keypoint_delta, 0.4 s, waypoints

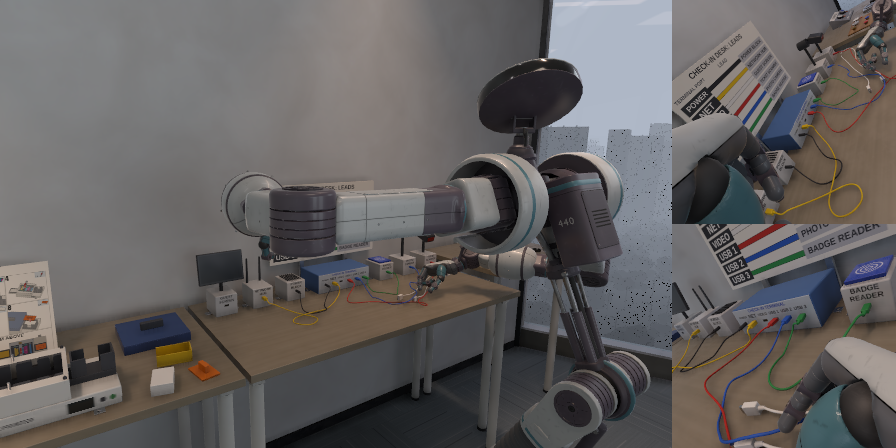R 374 585 1694, -49 57 -66, -79 4 62, 12, tips 22 35 154, 23 81 155, 9 55 93. L -189 339 1271, 0 98 18, -30 17 -94, 9, tips 24 -38 133, 26 -80 135, 9 -54 93. Base. Camera 1425, 0 18 98, 100 0 0

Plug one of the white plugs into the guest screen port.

R500504500499500500499500501t500500500i500500500m500500499 Lt500501500i499500500m500500500 B500500500
